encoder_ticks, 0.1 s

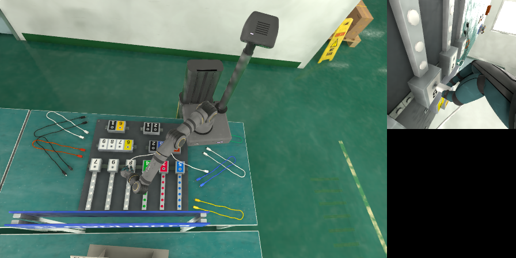R joints 53 80 16 40 -72 90 55, 278 -468 64, -78 20 -60, -20 -98 -6, 0, tips 13 31 104, 13 50 105, 5 38 53. Torso joints 585. Base. Camera 705 -339 1366, -44 20 -88, 14 98 15
2647,2953,2230,2505,1225,3075,2671,0,13,31,104,13,50,105,5,38,53,585,0,0,2048

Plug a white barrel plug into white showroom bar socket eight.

2659,2858,2222,2707,1187,2970,2721,0,18,60,88,20,18,87,5,38,53,585,0,0,2048
